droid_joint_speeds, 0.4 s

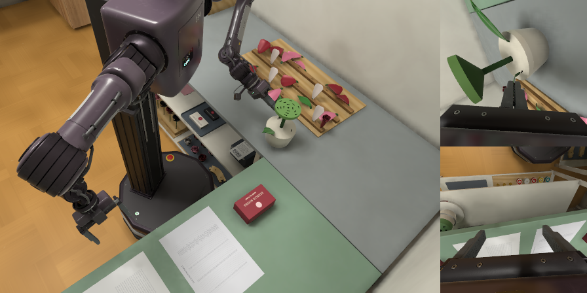R joints -39 102 -84 119 60 -10 104, 68 -450 830, 42 0 -91, 42 89 19, 110. L joints 46 69 -122 122 57 -33 118, 404 229 871, 85 -13 -51, -39 49 -77, 2. Torso joints 785. Base. Camera 453 -720 1822, -15 57 -81, 93 36 8

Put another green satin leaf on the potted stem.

[0.00, 0.00, 0.00, 0.00, 0.00, 0.00, 0.00, 0.00, -0.02, -0.02, 0.00, -0.02, 0.02, 0.00, -0.01, 1.00, 0.000, 0.000, 0.000, 0.000]
